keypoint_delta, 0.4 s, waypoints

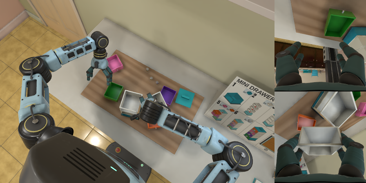R 59 782 227, 7 93 35, -43 -29 85, 90, tips 19 -52 132, 19 53 132, -19 53 132, -19 -53 132. L -209 860 409, -13 85 -52, 97 -1 -26, 98, tips 19 57 131, 19 -57 131, -19 -56 131, -19 56 131. Base. Camera 1855, 0 93 36, 100 0 0

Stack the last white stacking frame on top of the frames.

R443494503540475563483503483t500534498i500446492m500447491r500553491 L500500500496500501504500499t500500500i500501499m500500499r500500499 B500500500
